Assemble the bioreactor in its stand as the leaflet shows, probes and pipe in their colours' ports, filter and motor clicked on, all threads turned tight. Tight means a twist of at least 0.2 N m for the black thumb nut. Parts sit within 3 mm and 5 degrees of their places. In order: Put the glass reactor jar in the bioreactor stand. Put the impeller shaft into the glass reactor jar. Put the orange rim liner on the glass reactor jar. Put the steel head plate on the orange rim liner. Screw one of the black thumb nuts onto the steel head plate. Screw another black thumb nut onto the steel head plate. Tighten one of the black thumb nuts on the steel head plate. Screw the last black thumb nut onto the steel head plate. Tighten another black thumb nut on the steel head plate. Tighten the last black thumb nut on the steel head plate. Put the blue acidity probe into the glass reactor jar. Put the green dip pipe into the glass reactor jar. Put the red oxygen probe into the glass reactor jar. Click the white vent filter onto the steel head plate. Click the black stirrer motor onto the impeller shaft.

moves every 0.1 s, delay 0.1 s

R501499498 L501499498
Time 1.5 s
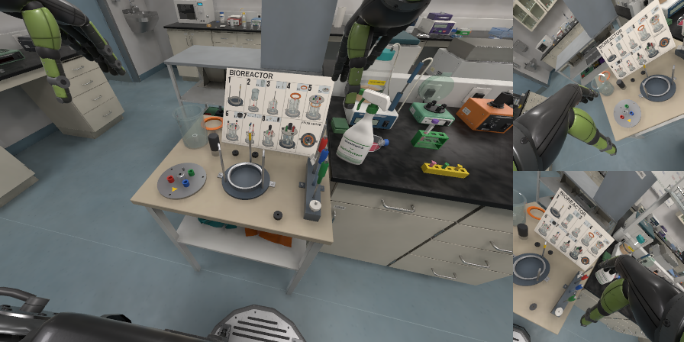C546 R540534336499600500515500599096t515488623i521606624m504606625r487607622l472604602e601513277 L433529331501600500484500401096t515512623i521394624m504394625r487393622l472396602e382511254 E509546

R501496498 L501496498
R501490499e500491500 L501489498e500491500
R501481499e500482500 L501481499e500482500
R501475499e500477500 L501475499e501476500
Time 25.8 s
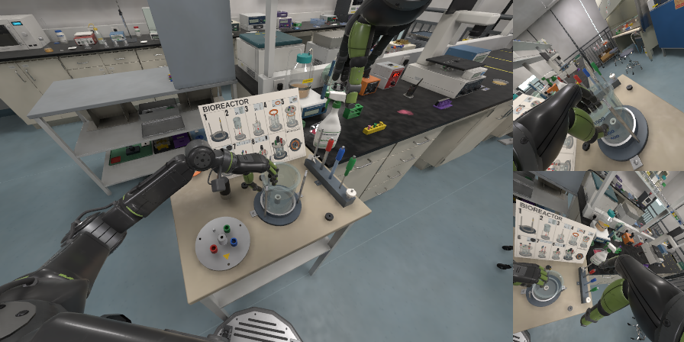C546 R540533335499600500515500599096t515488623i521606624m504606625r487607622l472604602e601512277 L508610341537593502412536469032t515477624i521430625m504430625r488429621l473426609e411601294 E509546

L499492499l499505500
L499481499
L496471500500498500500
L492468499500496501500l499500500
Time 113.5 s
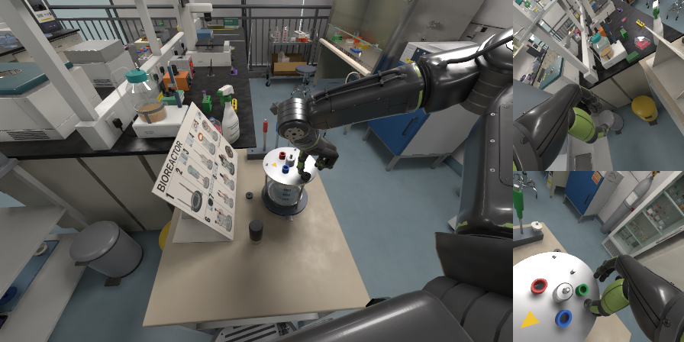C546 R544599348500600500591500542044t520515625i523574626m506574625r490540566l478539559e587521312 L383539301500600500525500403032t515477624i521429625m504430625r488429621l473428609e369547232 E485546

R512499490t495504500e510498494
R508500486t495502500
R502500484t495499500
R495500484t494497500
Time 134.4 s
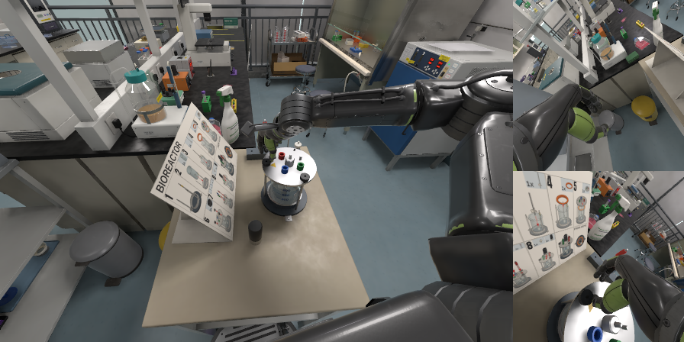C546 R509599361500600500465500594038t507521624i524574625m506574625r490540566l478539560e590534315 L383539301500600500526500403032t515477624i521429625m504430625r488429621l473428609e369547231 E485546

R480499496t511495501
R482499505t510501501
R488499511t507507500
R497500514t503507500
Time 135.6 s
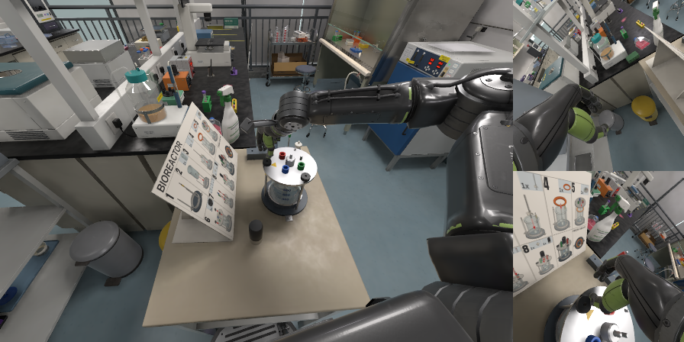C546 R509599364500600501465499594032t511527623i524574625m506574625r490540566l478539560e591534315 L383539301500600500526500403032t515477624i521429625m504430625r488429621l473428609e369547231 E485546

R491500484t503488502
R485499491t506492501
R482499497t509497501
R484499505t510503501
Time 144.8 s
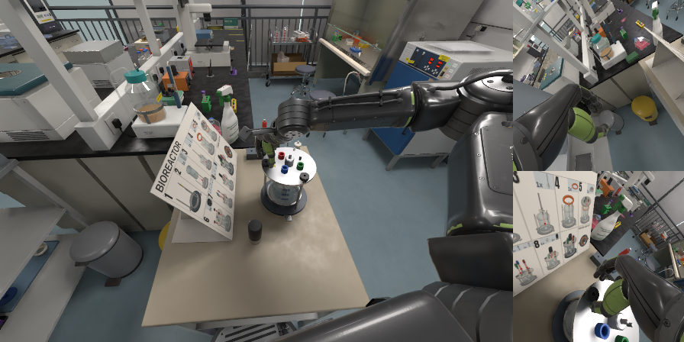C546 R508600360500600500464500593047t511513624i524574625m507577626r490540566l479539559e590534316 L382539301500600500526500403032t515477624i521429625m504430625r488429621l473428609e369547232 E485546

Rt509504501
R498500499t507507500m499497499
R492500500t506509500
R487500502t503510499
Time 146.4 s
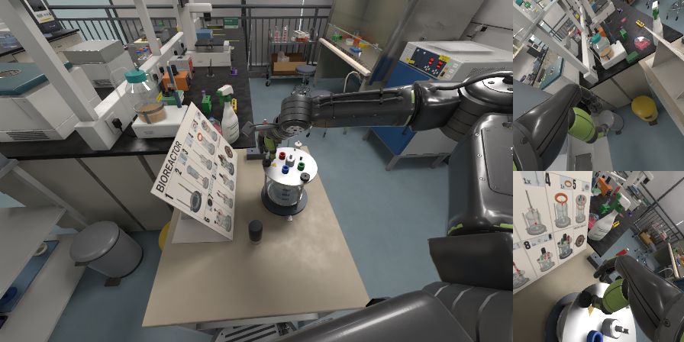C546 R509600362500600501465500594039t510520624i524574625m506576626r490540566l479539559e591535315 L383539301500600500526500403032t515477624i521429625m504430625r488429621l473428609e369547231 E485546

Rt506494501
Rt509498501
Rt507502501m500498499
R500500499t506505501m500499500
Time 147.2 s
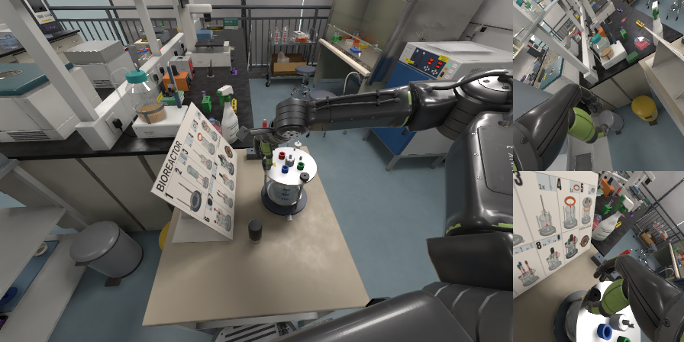C546 R505600360500600500465500594049t514510625i524574625m506574625r490540566l479539559e587535318 L382539301500600500526500403032t515477624i521429625m504430625r488429621l473428609e369547232 E485546

R489500512t504514499
R497500515t500514499
R505499514t498509499
R512499510t497499500
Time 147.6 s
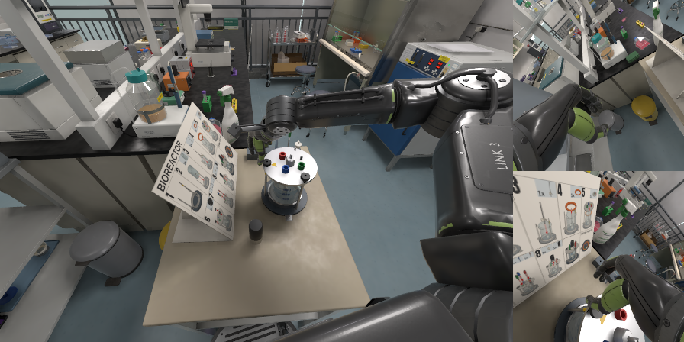C546 R503600365501600500465500594035t519524624i524574625m506574625r490540566l479539559e585535319 L383539301500600500526500403032t515477624i521429625m504430625r488429621l473428609e370547232 E485546

R516498504t497495500e508499496
R516499497t496494500
R516499493t491492500
R513501487t491489501
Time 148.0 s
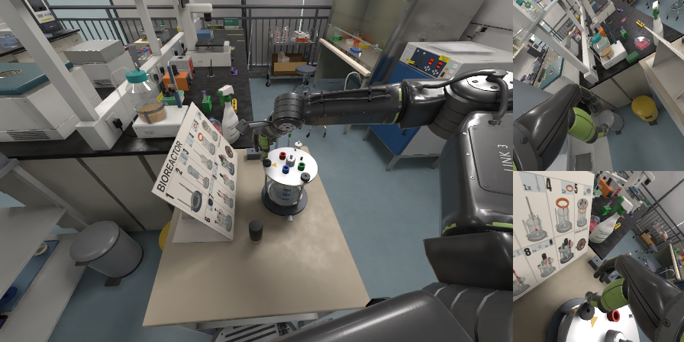C546 R508600366500600501465499594031t519528623i524574625m506574625r490540566l479539559e590535317 L383539301500600500526500403032t515477624i521429625m504430625r488429621l473428609e370547232 E485546

R507502483t494486501
R498501481t498485502
R492500483t501486501
R492500489t505490501
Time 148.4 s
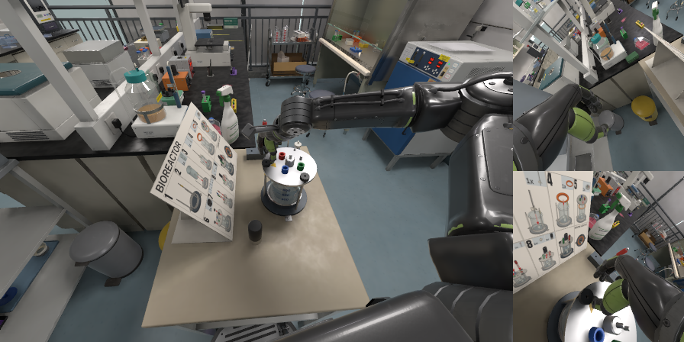C546 R508600361500600500465500594042t507518624i524574625m506576626r490540566l479539559e590535316 L383539301500600500525500403032t515477624i521429625m504430625r488429621l473428609e369547231 E485546

Rt507496501
Rt506500500m500498499
Rt505503501
Rt505505500
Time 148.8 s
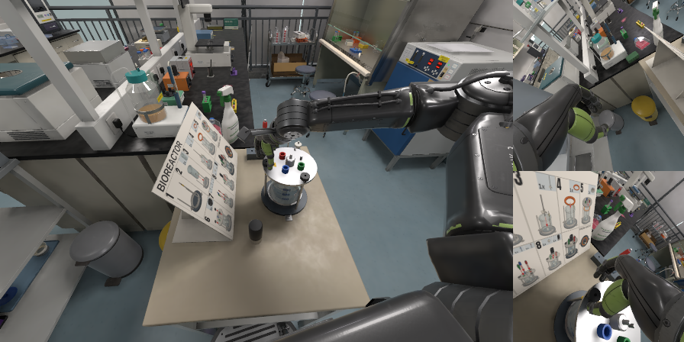C546 R507600360500600500465500594048t513510624i524574625m506574625r490540566l479539559e590535317 L382539301500600500526500403032t515477624i521429625m504430625r488429621l473428609e369547232 E485546

R503500498t503508500i499498500m500497500
R505500495t502526496i499489498m500489497r500500498l500500498
R506497495t503541489i498482496m499482494r500500497
R504492497t503540486i498483495m499484493r500500497l501500497
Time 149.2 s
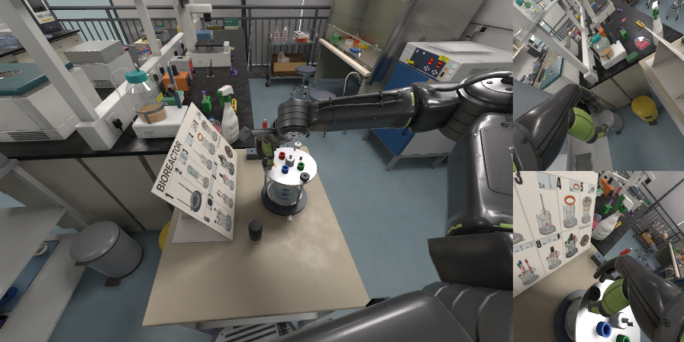C546 R508600358500600500465501594032t516519624i523567624m506567623r490540565l479539558e591535316 L382539301500600500526500403032t515477624i521429625m504430625r488429621l473428609e369547232 E485546

R502487502t499498500i501510502m500510503r500500502l500500502
R500483505i501513503m501516506r500500502l500500502
R500484503t499493501i502513502m501516505
R500493499i501504501m500504501r500500501
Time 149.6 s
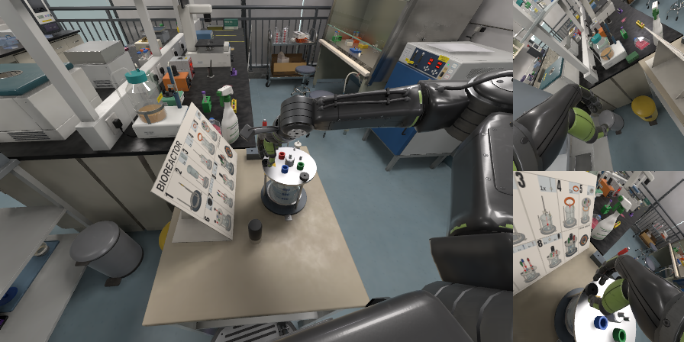C546 R509596358500600500465500594035t515522624i523572625m506572625r490540565l479539559e592533315 L382539302500600500526500403032t515477624i521429625m504430625r488429621l473428609e369547232 E485546

Rt500499501i500499500
Rt500501500
Rm500499500
hold
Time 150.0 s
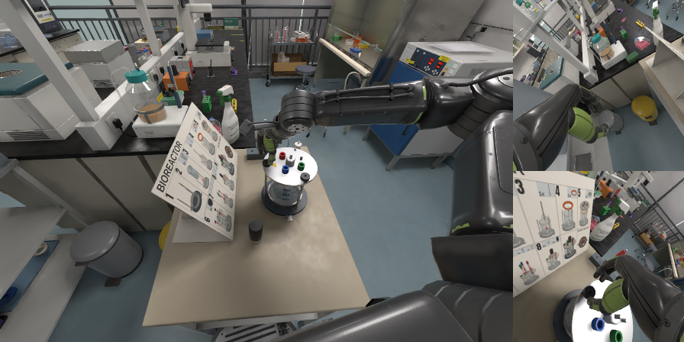C546 R509595358500600500465500594038t515520624i524573626m506574625r490540566l479539559e592533315 L383539301500600500526500403032t515477624i521429625m504430625r488429621l473428609e369547232 E485546

hold
R501498496
R501495489500501500500
R502494489
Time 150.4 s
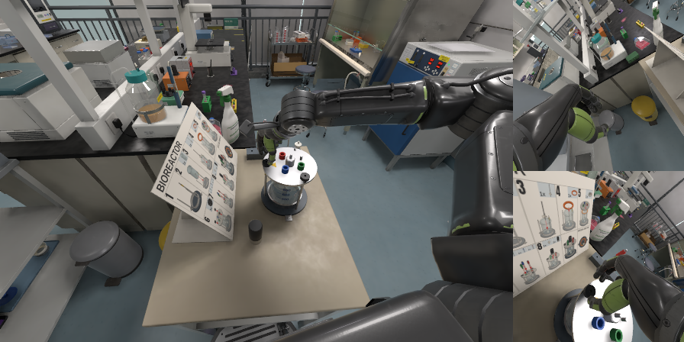C546 R509594356500600500465500594037t515521624i524573626m506573625r490540566l479539559e592533314 L382539301500600500526500403032t515477624i521429625m504430625r488429621l473428609e369547232 E485546

R502496494
R501498498
hold
hold
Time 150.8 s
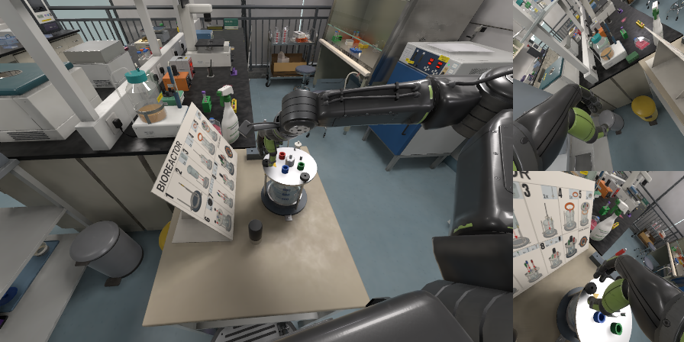C546 R509593355500600500466500594037t515521624i524573626m506573625r490540566l479539559e593532314 L382539301500600500526500403032t515477624i521429625m504430625r488429621l473428609e369547232 E485546

hold
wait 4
R500499499
hold
hold
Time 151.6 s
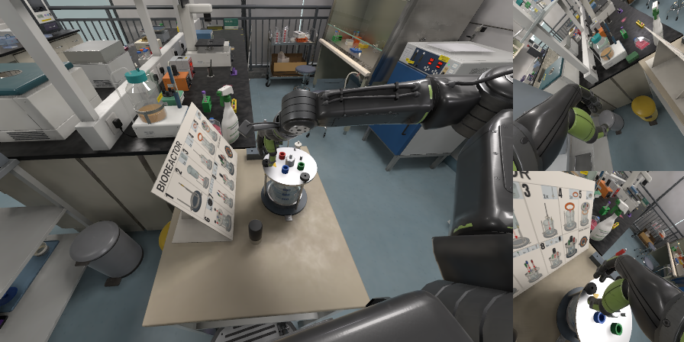C546 R509593355500600500466500594037t515521624i524573626m506573625r490540566l479539559e592532314 L382539301500600500526500403032t515477624i521429625m504430625r488429621l473428609e369547232 E485546

R501500499
R501503500
R501507500
R501509500
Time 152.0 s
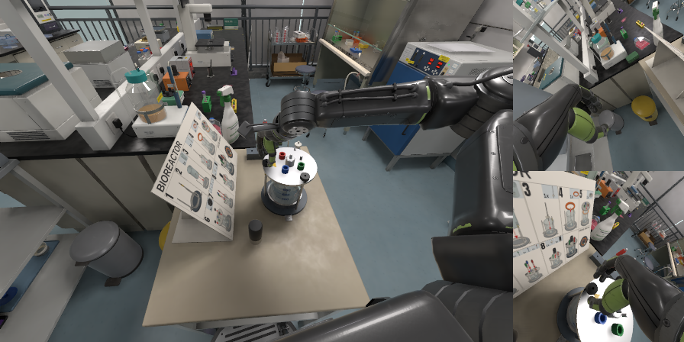C546 R509595355500600500466500594037t515521624i524573626m506573625r490540566l479539559e592533315 L382539301500600500526500403032t515477624i521429625m504430625r488429621l473428609e369547232 E485546

R501509499
R501508499
R501506499
R501503499
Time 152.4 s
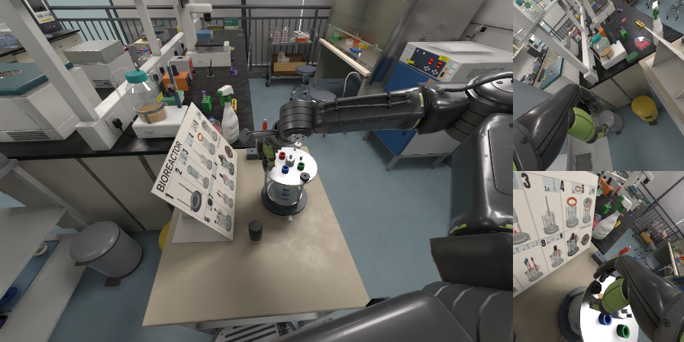C546 R508599355500600500466500594037t515521624i524573626m506573625r490540566l479539559e592535315 L382539301500600500526500403032t515477624i521429625m504430625r488429621l473428609e369547232 E485546

R501501499
hold
hold
Rt500505500i500493500m500494500
Rt500511500i500487500m500488500
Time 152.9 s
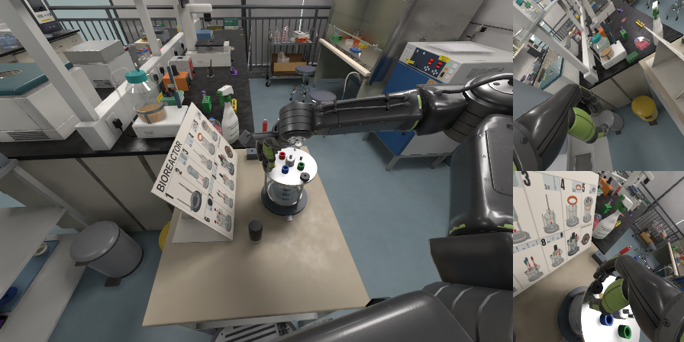C546 R508599355500600500466500594035t515521624i524571626m506572626r490540566l479539559e592535315 L382539301500600500526500403032t515477624i521429625m504430625r488429621l473428609e369547232 E485546

Rt500511500i500487500m500488500
Rt500511500i500493500m500495500
Rt501504498i499496498m500496497
Rt502519493i498490496m500490495r500500498l500500498
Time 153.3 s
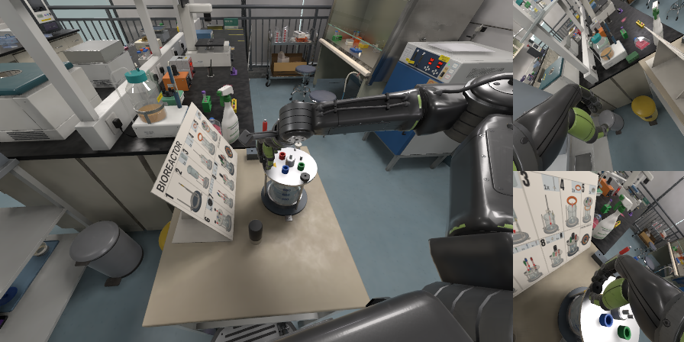C546 R508599355500600500466500594020t515529625i524563626m506566626r490540566l479539559e592535315 L383539301500600500526500403032t515477624i521429625m504430625r488429621l473428609e369547232 E485546

Rt504531486i497483493m499483492r500500497l501500497
Rt504533485i497482492m499481491
Rt504534485i496480492m499480491r500500497l501501497
Rr500500497
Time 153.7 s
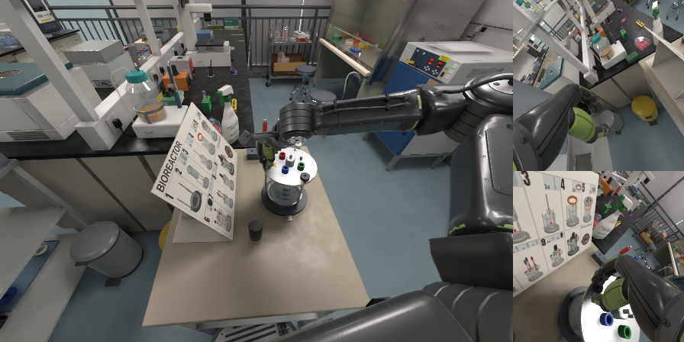C546 R508599355500600500466500594017t515531624i524562625m506565625r490540563l479539556e592535315 L383539301500600500526500403032t515477624i521429625m504430625r488429621l473428609e369547232 E485546

Rr500500497l500500498
Rt505534484r500500497l500500498
hold
Rr500501497l500501498
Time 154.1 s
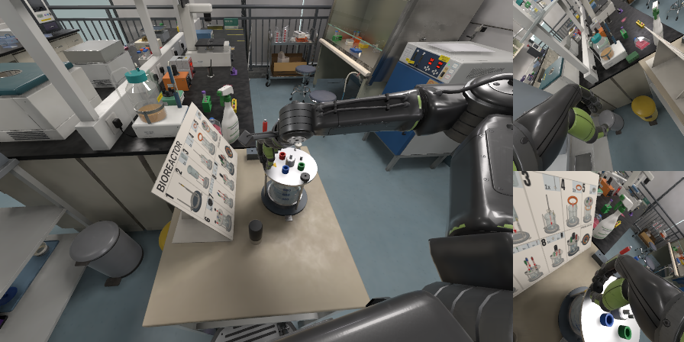C546 R508599355500600500465500594017t514531624i523562625m505565625r491540559l479540553e592535315 L383539301500600500526500403032t515477624i521429625m504430625r488429621l473428609e369547232 E485546

hold
R502498499500502500500
R502498499500508501500r499501499l500501499
R502498499500516501500
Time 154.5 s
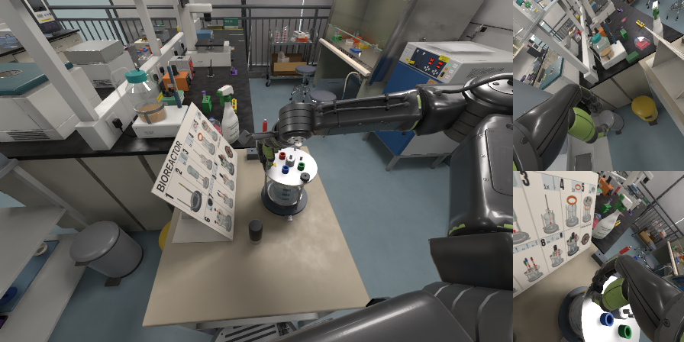C546 R508599355500600500470500595017t514531624i523562625m505565625r490541557l479541552e591535316 L383539301500600500526500403032t515477624i521429625m504430625r488429621l473428609e369547232 E485546

R502498499500522500500e481494508
R502498499500526499500m500480491r500502499
R502498499500525500500
R503498499500520500500
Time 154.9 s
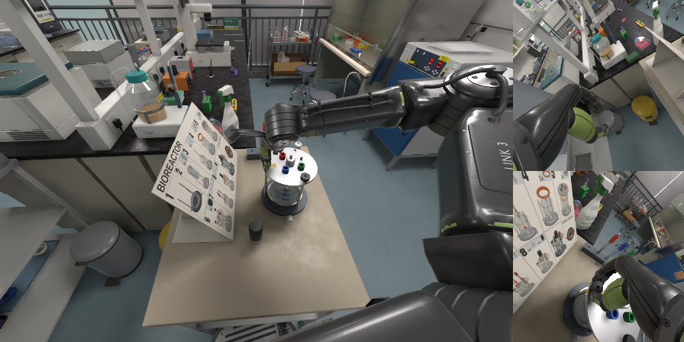C546 R508599355499600500503500600017t513531624i523562625m505565626r490543556l478542551e584533319 L383539301500600500526500403032t515477624i521429625m504430625r488429621l473428609e370547231 E485546

R503498499500512500500
hold
hold
hold
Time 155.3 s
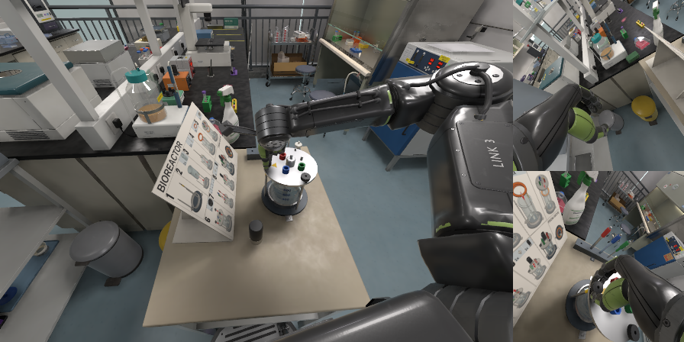C546 R508599355499600500513500599017t513531624i523562625m505565626r490543556l478542551e581533320 L383539301500600500526500403032t515477624i521429625m504430625r488429621l473428609e370547231 E485546

hold
R503498499500515499500e484495504
R503498499500527499500t507533484
R503498498500521500500
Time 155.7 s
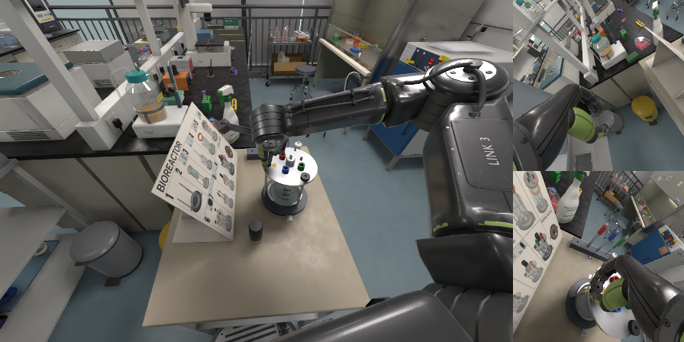C546 R508599355500600500532500595017t513531624i523562625m505565626r490543556l478542551e575532321 L383539301500600500526500403032t515477624i521429625m504430625r488429621l473428609e370547231 E485546

R503498498500509500500
R504498498
hold
hold
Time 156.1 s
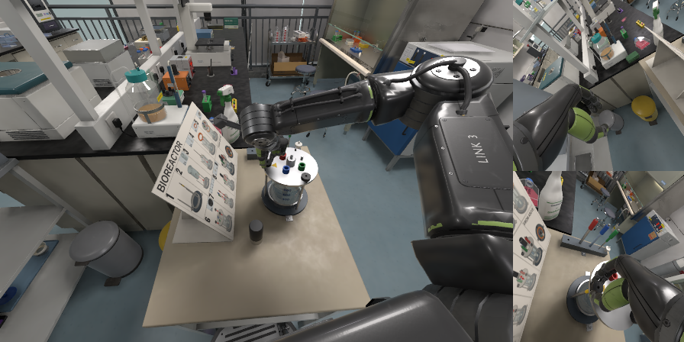C546 R508599355500600500539500592016t517532623i523562625m505565626r490543556l478542551e574532321 L383539301500600500526500403032t515477624i521429625m504430625r488429621l473428609e370547231 E485546

hold
R504498498500515500500t503532486m500479490
R504498498500527500500
R504498497500521499500
hold
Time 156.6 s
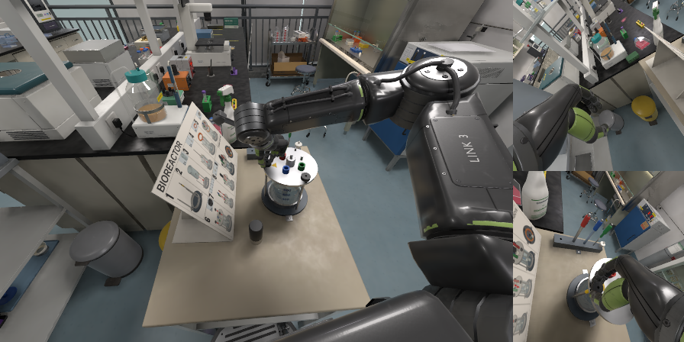C546 R508599355499600501559500581017t516532624i523561625m507565626r490543556l478542551e568533323 L383539301500600500526500403032t515477624i521429625m504430625r488429621l473428609e370547231 E485546

hold
R505498496499501500500
hold
hold
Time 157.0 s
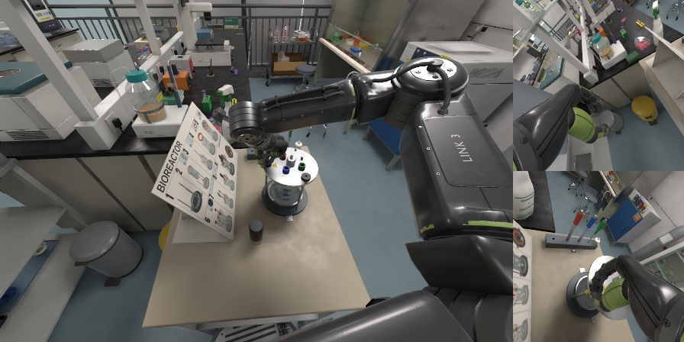C547 R508599355500600500561500579017t515531624i523561625m508565626r490543556l478542551e568533323 L383539301500600500526500403032t515477624i521429625m504430625r488429621l473428609e370547231 E485546

R504498496t503526490i498487495m498483493
Rt501509498i499495499m499494498
Rt500499500i500501500m500501500
Rt500497500i499503500m500503500
Rt500495499i499504499m500504499
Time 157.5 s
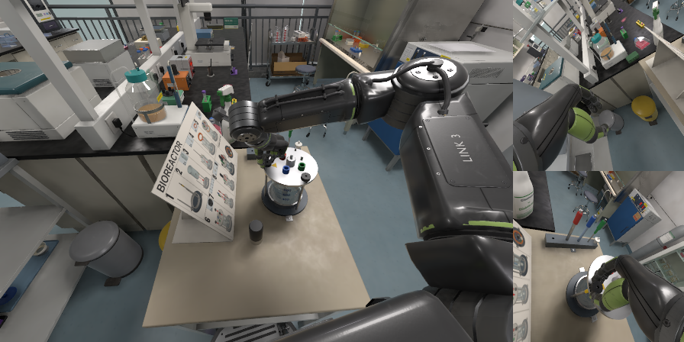C546 R508599355500600500561500579022t515529624i525565626m508568626r490543556l478542551e568533323 L383539301500600500526500403032t515477624i521429625m504430625r488429621l473428609e370547231 E485546

Rt499490500i499508499m500508499r500498504l500499501
Ri499508499m499504499r500499503l500498505
Rt500496501i499507500r500498507l500499504
Ri500502500l500499503
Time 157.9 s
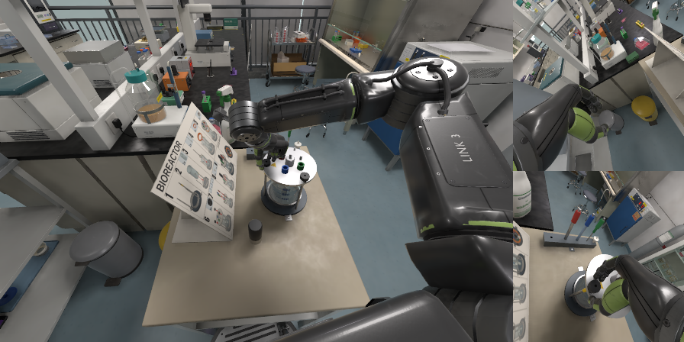C546 R508599355500600500561500579038t514520624i523574625m507573625r490541560l478540555e567533324 L383539301500600500526500403032t515477624i521429625m504430625r488429621l473428609e369547232 E485546

Ri500499500r500500504l500500502
Rm500499500r500500502
Rr500500502l501500502
hold
Rl500500502
R501498500r500500501l500500502
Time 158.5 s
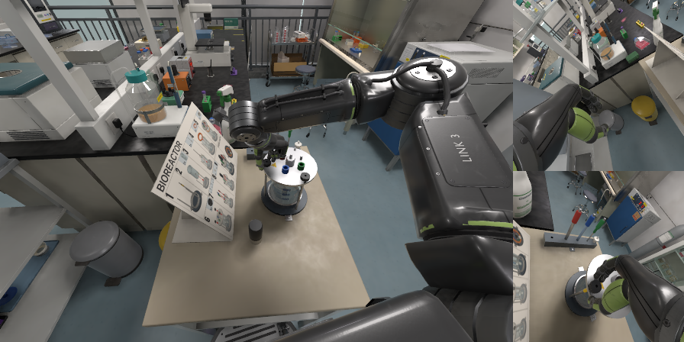C546 R508599355500600500561500579036t515521624i523573625m507572625r490541565l479540558e567533324 L383539301500600500526500403032t515477624i521429625m504430625r488429621l473428609e369547232 E485546

R501496500
R501496499500490500500e508494497
R502498499500474500500e522495494
R502499499500459501500
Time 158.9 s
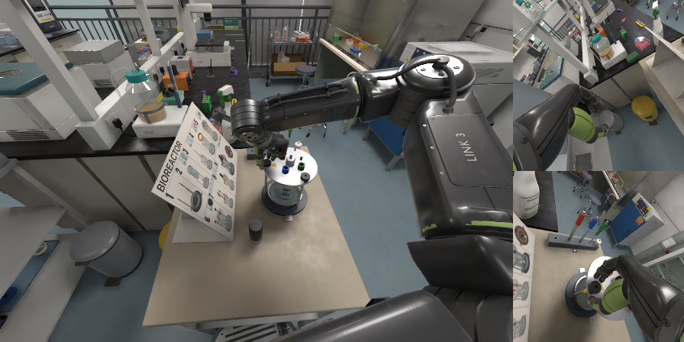C546 R509598355500600500546500589036t515521624i523573625m507572625r490540566l478539560e572531322 L383539301500600500526500403032t515477624i521429625m504430625r488429621l473428609e370547232 E485546

R502499499500451501500e545504487
R502499498500450501500
R501500498500455500500
R500501499500469500500
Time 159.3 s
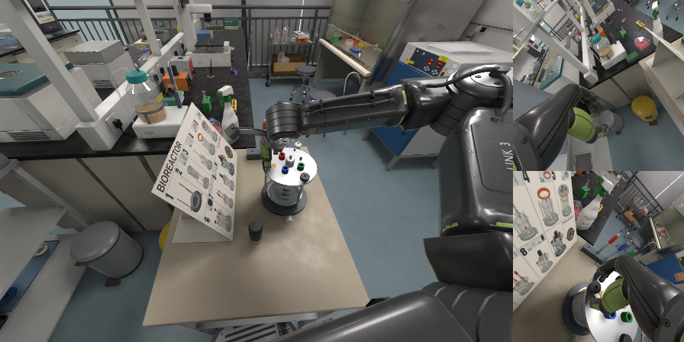C546 R508598355501600500478500598036t515521624i523573625m507572625r490541566l478539560e589535317 L383539301500600500525500403032t515477624i521429625m504430625r488429621l473428609e369547232 E485546

R500502500500486501500
R500502499
hold
hold
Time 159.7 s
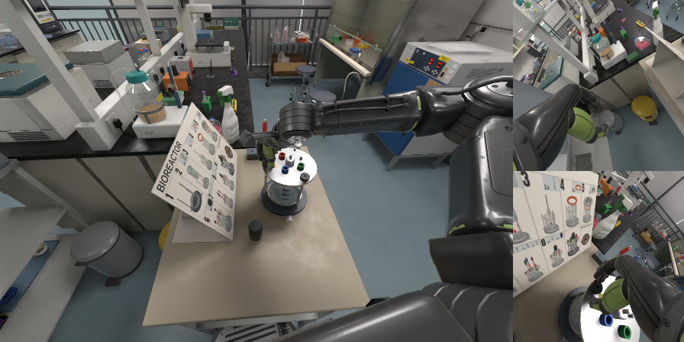C546 R508599355500600500466500594036t515521624i523573625m507572625r490541566l478539560e592536315 L382539301500600500526500403032t515477624i521429625m504430625r488429621l473428609e369547232 E485546

hold
Rt500507500i500494500m500493500
Rt500512500i500489500m500488500
Rt500512500i500489500m500488500
Rt500505500i500492501m500499500
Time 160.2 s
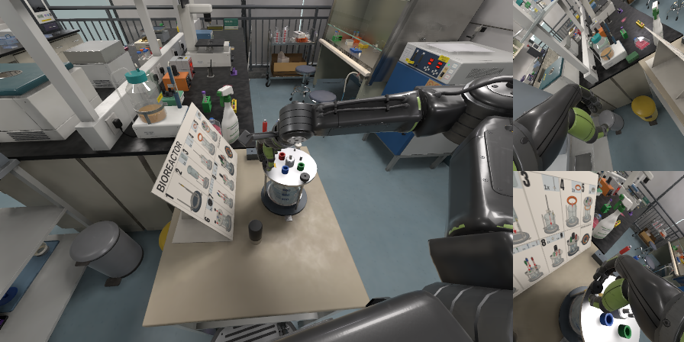C546 R508599355500600500466500594022t515529625i523566625m507567626r490541566l478539560e592536315 L382539301500600500526500403032t515477624i521429625m504430625r488429621l473428609e369547232 E485546

Rt501510497i500498499m499495497r500500499l501500499
Rt503524490i499492496m499488493r500500497l501500497
Rt504530486i498488494m499483492
Rt502522491i498490496m499486494r500500497l500500497
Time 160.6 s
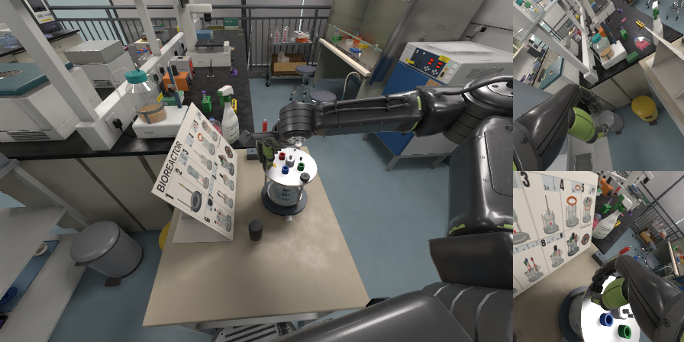C546 R508599355500600500466500594018t515532624i524564625m507567625r490540564l479540558e592536315 L383539301500600500526500403032t515477624i521429625m504430625r488429621l473428609e369547231 E485546

Rt503525489i498489496m499484493r500500497l500500498
Rt503528488i498488496m499482493r500500497l500500498
Rt504531486i498486495m499481492r500500497l501501498
Rr500500497l501501498
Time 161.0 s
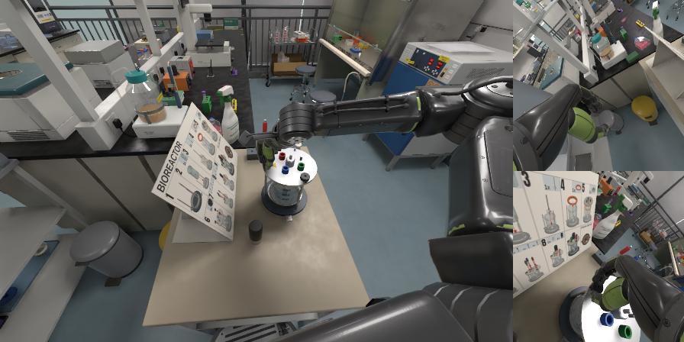C546 R508600355500600500466500594017t515532623i524563624m506566625r490540561l479540555e592536315 L382539301500600500526500403032t515477624i521429625m504430625r488429621l473428609e369547231 E485546

Rt504531485l500501498
Rr500501497l500500498
hold
Rl500501499
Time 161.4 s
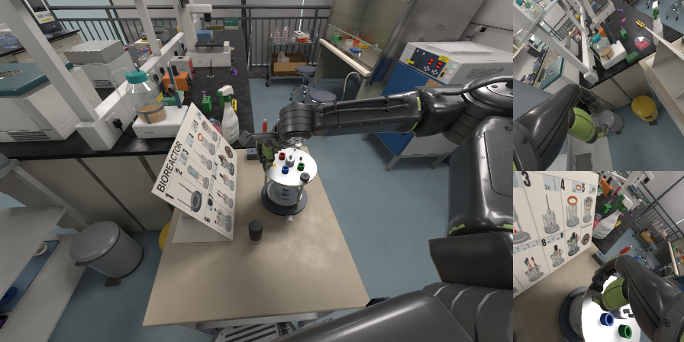C546 R508600355500600500466500594017t515533623i524563624m505566625r490541557l479541552e592536315 L383539301500600500526500403032t515477624i521429625m504430625r488429621l473428609e369547232 E485546

Rr499501499
R502498500500505500500e496496501
R502498500500512500500e489495504
R502498500500520500500
R502498500500525500500
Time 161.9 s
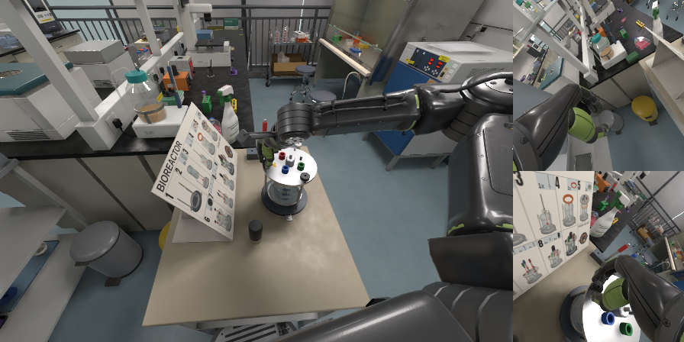C546 R508599355500600500477500597017t514533623i525563624m505566625r490542556l478542551e589535317 L383539301500600500526500403032t515477624i521429625m504430625r488429621l473428609e369547232 E485546

R502498500501525500500
R503498500501523500500e479493507
R503498500500516500500
hold
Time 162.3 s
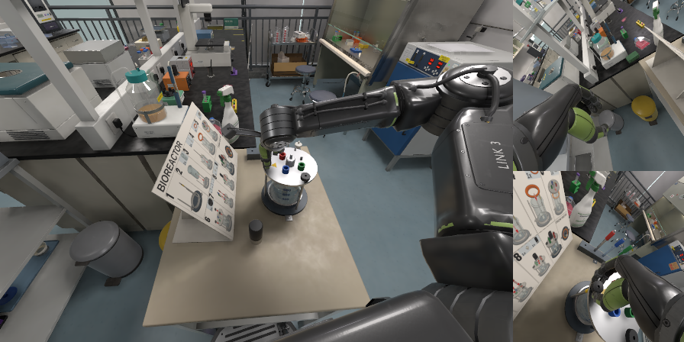C546 R508599355499600501511500599016t511533623i525562624m505566625r490542556l478542551e581533320 L383539301500600500526500403032t515477624i521429625m504430625r488429621l473428609e370547232 E485546

Rt510531486i496487495m500481491r500501499l500500499
hold
hold
hold
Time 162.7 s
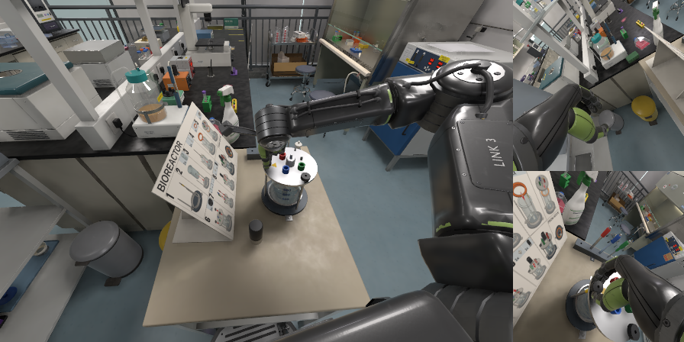C546 R508599355499600500514500599017t512532623i524563624m506566625r490543556l478542551e581533320 L383539301500600500526500403032t515477624i521429625m504430625r488429621l473428609e370547232 E485546

R503498499500515499500
R503498499500527499500
R503498499500521500500
Rt510531486i497485494
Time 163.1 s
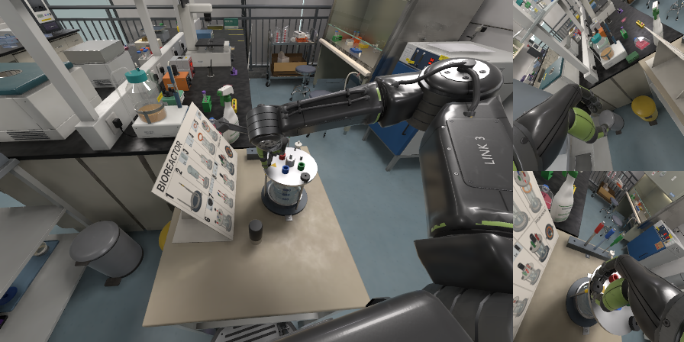C546 R508599355500600500536500593017t512532623i523563624m506566625r490543556l478542551e575533322 L383539301500600500526500403032t515477624i521429625m504430625r488429621l473428609e370547232 E485546

hold
hold
hold
hold
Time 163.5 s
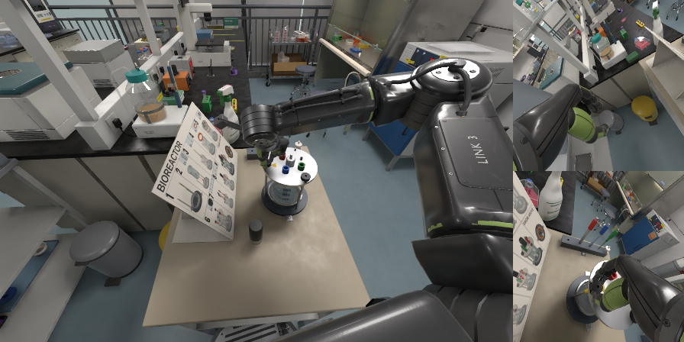C546 R508599355499600501539500592018t514532623i523564624m506566625r490543556l478542551e574533322 L383539301500600500526500403032t515477624i521429625m504430625r488429621l473428609e370547232 E485546

R503498499499515499500
R503498499499527499500
R503498499500521500500
R503498498e492498501
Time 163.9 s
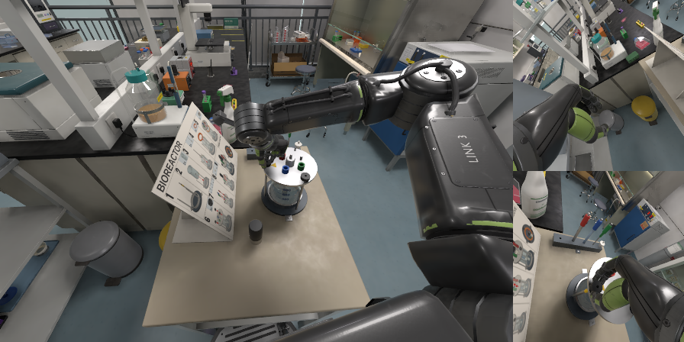C546 R508599355500600500559500581018t513532623i523564624m506565625r490543556l478542551e568534323 L383539301500600500526500403032t515477624i521429625m504430625r488429621l473428609e370547232 E485546

hold
hold
hold
hold
